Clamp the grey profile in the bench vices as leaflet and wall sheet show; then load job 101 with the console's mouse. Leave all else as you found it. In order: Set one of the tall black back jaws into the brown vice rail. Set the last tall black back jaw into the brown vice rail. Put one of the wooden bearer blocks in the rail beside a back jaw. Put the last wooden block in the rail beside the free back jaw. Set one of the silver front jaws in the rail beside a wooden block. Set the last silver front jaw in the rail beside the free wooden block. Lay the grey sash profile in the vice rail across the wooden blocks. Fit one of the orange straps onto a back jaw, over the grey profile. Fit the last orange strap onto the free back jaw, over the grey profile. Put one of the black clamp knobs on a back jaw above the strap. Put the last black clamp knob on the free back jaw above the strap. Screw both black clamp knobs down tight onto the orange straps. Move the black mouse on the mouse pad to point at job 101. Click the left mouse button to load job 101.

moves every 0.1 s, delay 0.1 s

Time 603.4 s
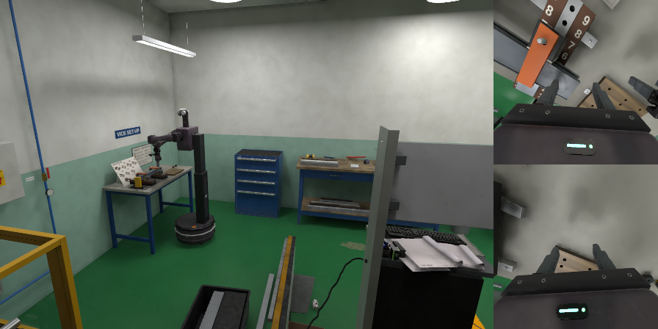C514 R201732999500600499473501596065e263623999 L214719999500600500474500596065e227622999

hold
B503496494
B510488482
L501500501 B518479469
B525470457
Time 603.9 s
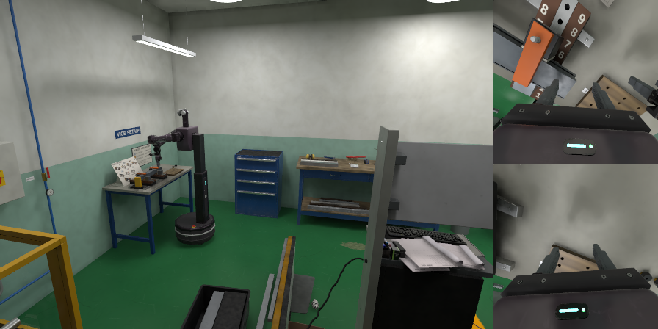C514 R202732999500600500476500597065e264623999 L213718999500600500476499597065e225622999

B530462447
B534457440
B536453434
B537452432
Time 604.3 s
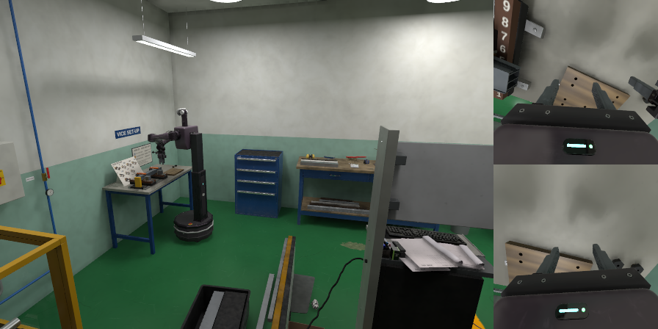C514 R208733999500600499491501600065e272623999 L212719999500600500492500600065e214622999

B536452433
B535455436
B532459442
R501499498501500500500 B527465450
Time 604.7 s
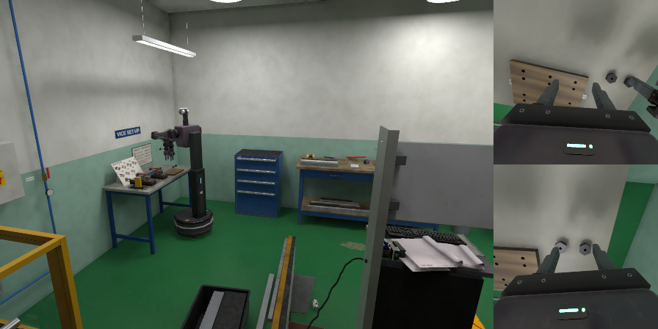C514 R227732999500600499512501599065e291622999 L221719999500600500512500599065e207622999

B521473461
B515482473
B508491487
hold
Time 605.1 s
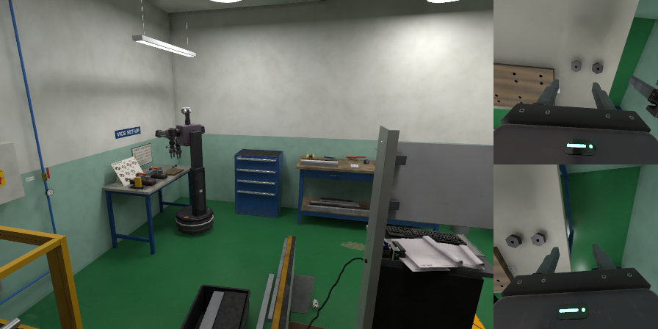C514 R243733999500600499525501597065e305622999 L232719999499600499525501597065e209622999

hold
R501499498
hold
hold
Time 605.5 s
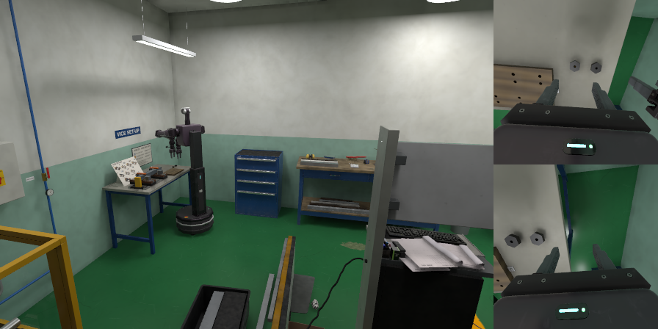C514 R243732999500600500525500597065e305622999 L231718999500600500525500597065e209622999

hold
hold
hold
hold
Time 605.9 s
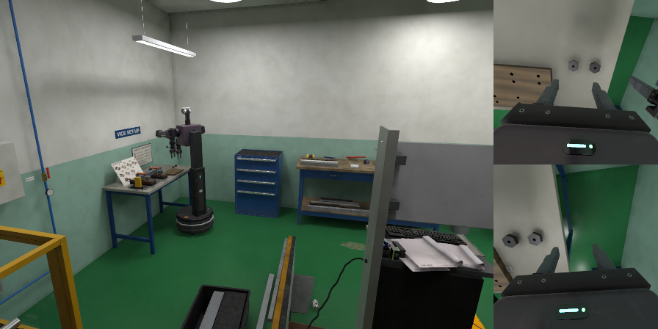C514 R243733999500600500525500597065e305623999 L232719999500600500525500597065e209622999

R500499498 L500501498
R500503498 L500512498
R500507498 L499523498
R499509498 L498528498e508513503
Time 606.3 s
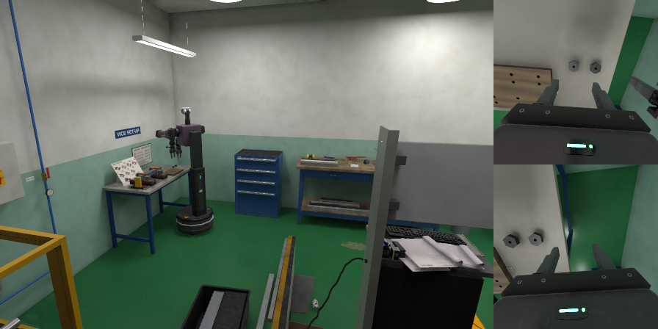C514 R243733999500600500525500597065e305623999 L232721999500600500525500597065e210623999

R499509498 L498529498e509513503
R500508497 L499530497501499500500e509516504
R500508497 L499529497
R500506498 L499522498
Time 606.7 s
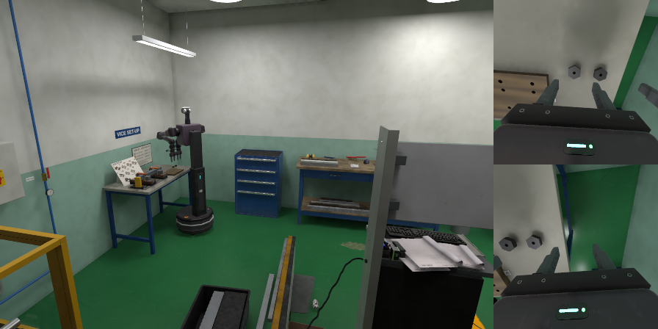C514 R242738999500600500525500597065e303626999 L231735999500600500525500597065e213630999

R500505498 L499516498500500500500
R500503498 L500509498
R501501498 L501504498
R501500499 L500501499
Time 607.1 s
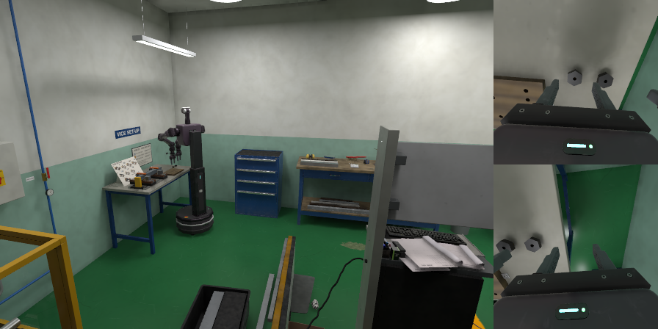C514 R242740999500600500525500597065e302628999 L230743999500600500525500597065e215634999

R501501499 L500500499
hold
hold
hold
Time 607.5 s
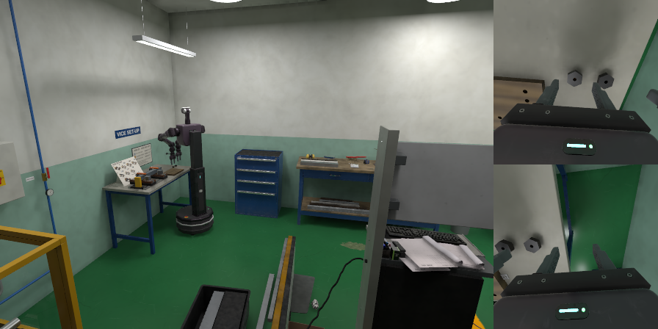C514 R242741999500600500525500597065e301628999 L230743999500600500525500597065e216635999

hold
hold
R502498499
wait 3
L501510497
L502519496
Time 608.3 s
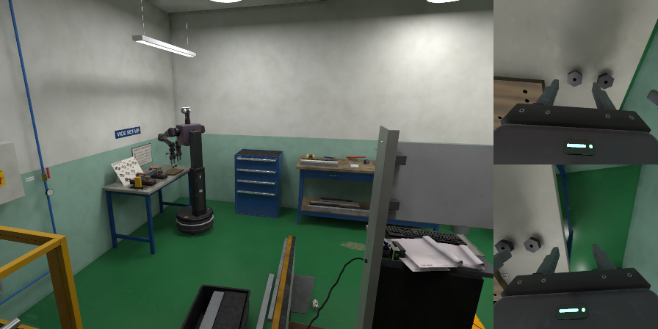C514 R242741999500600500525500597065e301628999 L230743999500600500525500597065e216635999

L502520496
L501517498
L501516498
L500514499
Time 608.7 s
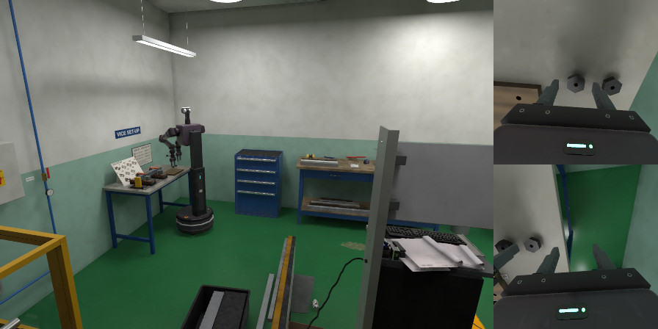C514 R242741999500600500525500597065e301628999 L231752999500600500525500597065e219640999

L501508499
hold
L500499498
L500499498500500500460
L500499498500500500460
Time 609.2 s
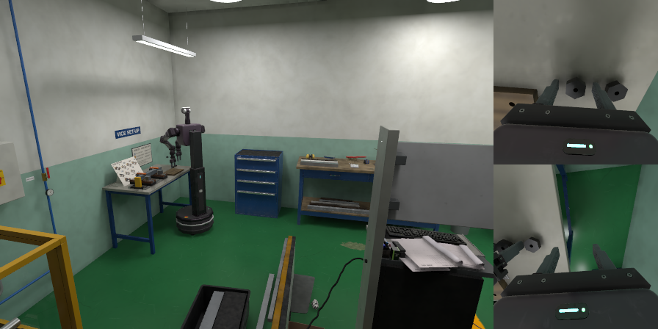C514 R242741999500600500525500597065e301628999 L231756999500600500525500597065e222642999

L501499498500500500460
hold
L500499499500500500460
L500499499500500500461
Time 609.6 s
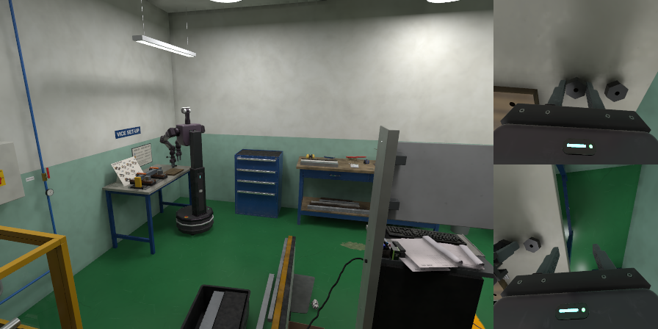C514 R242741999500600500525500597065e301628999 L231756999500600500525500597034e221642999

hold
hold
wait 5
L500484498
R501498496 L500470496
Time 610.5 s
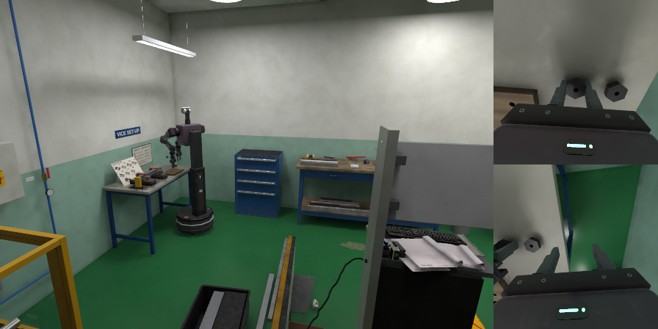C514 R242741999500600500525500597065e301628999 L231755999500600500525500597034e222642999

R498497484 L497466486
R494496470 L494470474
R491495458 L490477462e470482472
R489495453 L489484454
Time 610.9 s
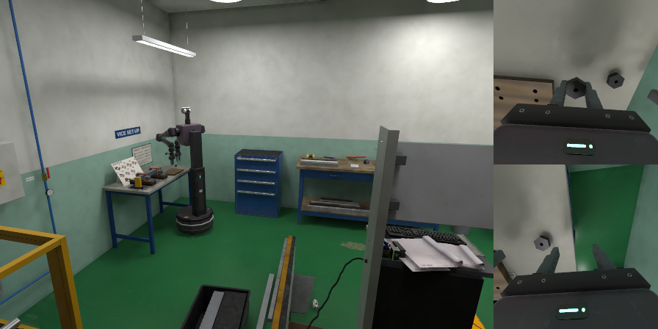C514 R240740999500600500525500597065e301627999 L229742999500600500525500597034e211634999

R490498456 L489489455
R492501464 L491494462
R496506479 L495502476
R499509492 L498508490
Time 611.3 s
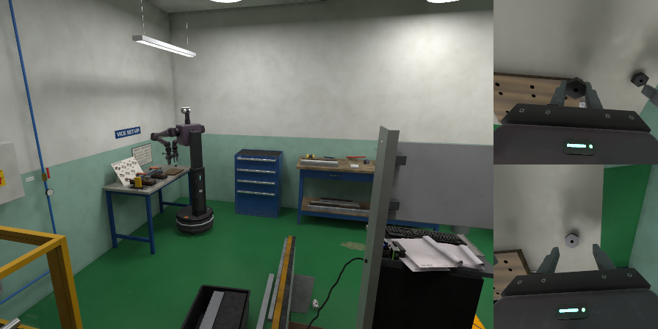C514 R235740999500600500525500597065e298628999 L224738999500600500525500597034e199629999

R501507499 L500507497
R502504500 L501503500
L502501500
R502500499 L502501499
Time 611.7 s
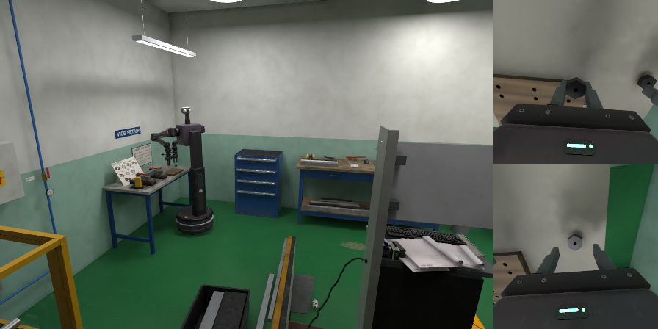C514 R235743999500600500525500597065e296630999 L223741999500600500525500597034e199630999

R501500499
hold
hold
hold
hold
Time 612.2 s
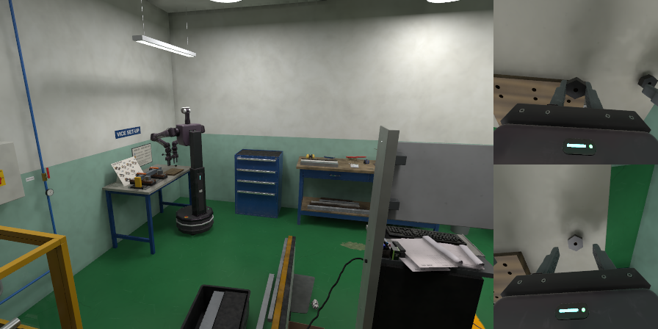C514 R235743999500600500525500597065e296630999 L224741999500600500525500597034e199630999

hold
R502499500 L502499500
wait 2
L501499500
hold
R501501500
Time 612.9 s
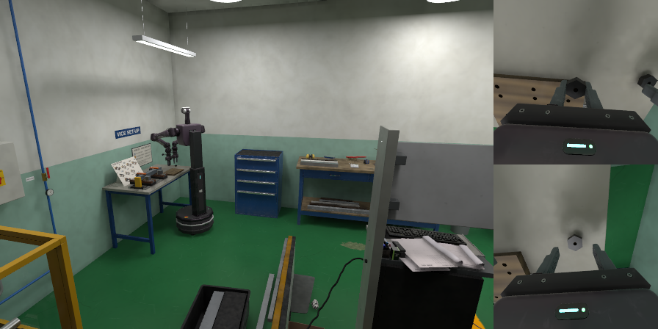C514 R235743999500600500525500597065e296630999 L224741999500600500525500597034e199630999

R502510499
R503518498
R502520498
R501517499
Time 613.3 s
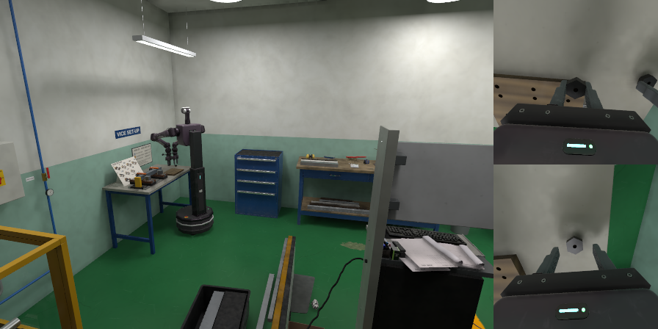C514 R235749999500600500525500597065e296633999 L224741999500600500525500597034e199630999

R502516499
R501514499
R501508499
hold
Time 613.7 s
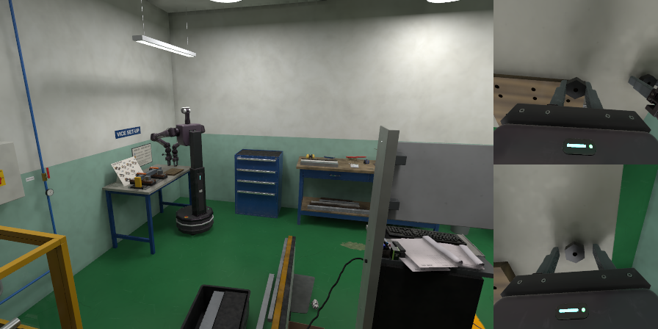C514 R235756999500600500525500597065e294639999 L224741999500600500525500597034e199630999

hold
R502498500500500500460
R502498500500500500460
R502499500500500500460
hold
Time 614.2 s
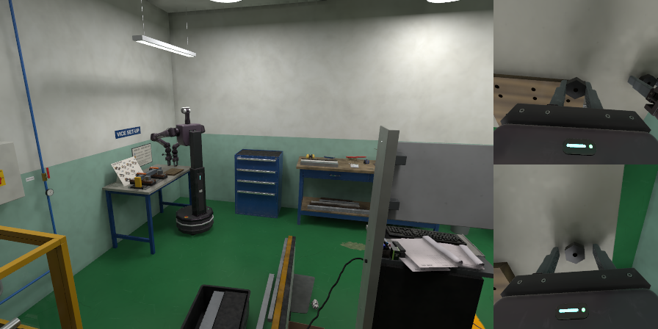C514 R235756999500600500525500597065e294639999 L224741999500600500525500597034e199630999

R501499499500500500460
R501499499500500500460
hold
hold
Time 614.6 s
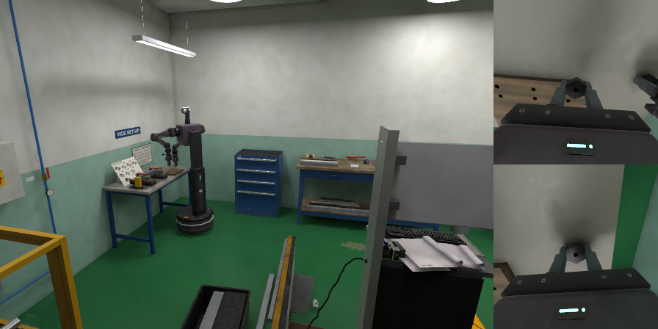C514 R235756999500600500525500597034e294639999 L224741999500600500525500597034e199630999

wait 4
R502488499 L498488499500488500500
R502476499 L495477499500476500500
R503471500 L493473499500472500500
R505471500500498500500 L493474499500472500500
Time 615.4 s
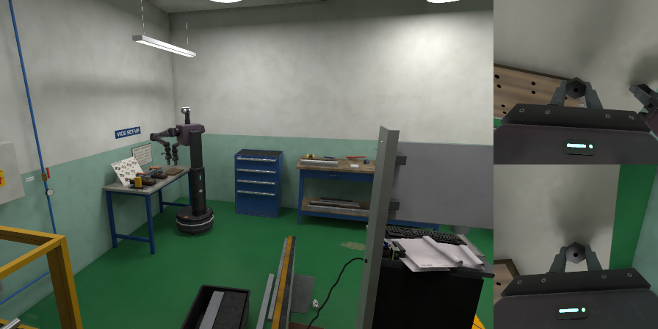C514 R235751999500600500525500597034e295636999 L223736999500600500506500600034e198629999

R506473500500489500500 L494475500500472500500e496492494
R508475500500480500500 L494475500500471500500e497492496
R510477500500477500500 L493477500499471500500e498495497
R510477500500477500500 L493478500499471500500e498495497
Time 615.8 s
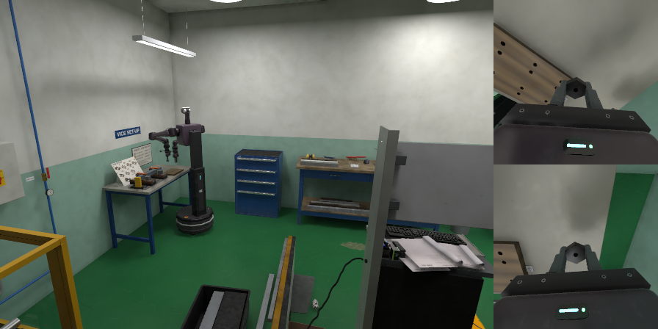C514 R237739999500600500509500600034e299626999 L219725999500600501463499593034e195626999

R511478501500477500500 L493479500500471500500e497489497
R511478501500476500500 L493480499500471500500e497483499
R511478500500476499500 L494482499500472500500e498481502
R510477500500477499500 L494483500500472500500e499484503
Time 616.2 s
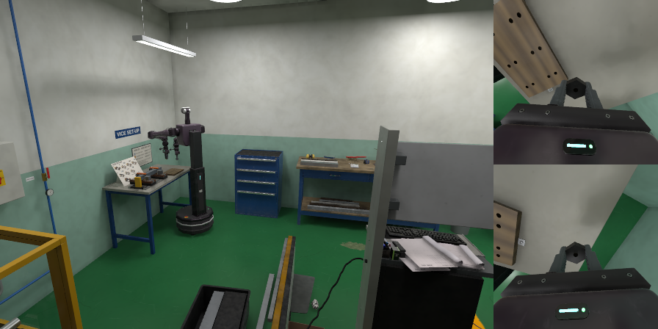C514 R242729999499600500472500596034e302616999 L215716999500600501426500567034e194621999

R510477501500477500500 L493484500500471500500e499484501
R511477501500476500500 L493485499500471500500e499487500
R511478500500476500500e506476502 L494486500500471500500e499487501
R511478501500477500500 L494487499499471500500e500491502
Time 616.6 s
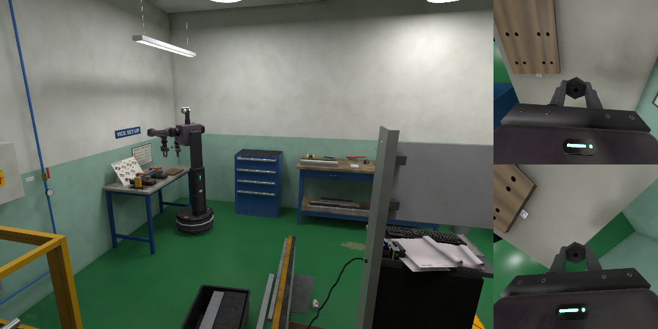C514 R246719999500600500439500579034e306606999 L212709999500600501404500528034e193614999

R510477501500477500500 L493488500500471500500e500490501
R511478500500476499500e509486503 L493490500500471500500e502484502
R510477500500476500500e512491504 L493490500500472500500e501484503
R511479500500477500500e512489503 L494492499500472500500e501494500
